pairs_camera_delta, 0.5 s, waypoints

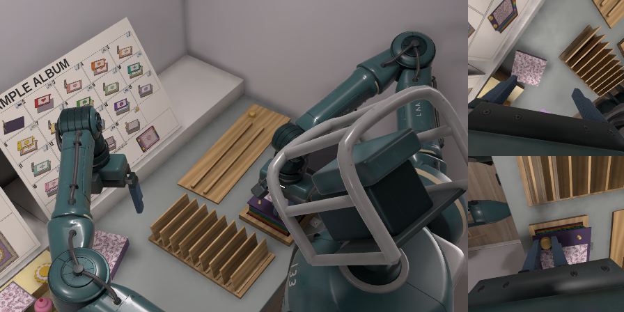R 109 122 1256, -1 71 70, -84 -39 38, 21. L -247 99 1155, 12 74 66, 99 0 -17, 110. Base. Camera 1037, 0 -71 -70

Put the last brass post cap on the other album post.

R: position x=+0 y=-8 z=-8 rotation rx=+0.0 ry=+0.2 rz=+0.2 grip=+7 | base forward=+0 left=+0 turn_left=+0.0
